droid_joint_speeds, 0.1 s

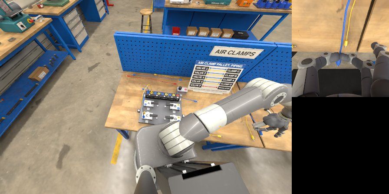R joints 74 66 -29 58 -3 72 -8, 28 -715 120, -20 1 -98, -31 -95 5, 0, tips 0 -13 159, 30 94 176, 0 6 161, -30 94 176. Torso joints 876. Base. Camera 8 143 890, 51 -10 -85, -19 -98 0

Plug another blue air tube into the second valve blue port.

[0.24, -0.31, -0.01, 0.09, -0.16, 0.18, -0.54, 1.00, 0.000, 0.010, 0.000, 0.000, 0.000, 0.000, 0.000, -0.020, -0.010, 0.000, 0.000, 0.000, 0.000, 0.000, 0.000, 0.00]
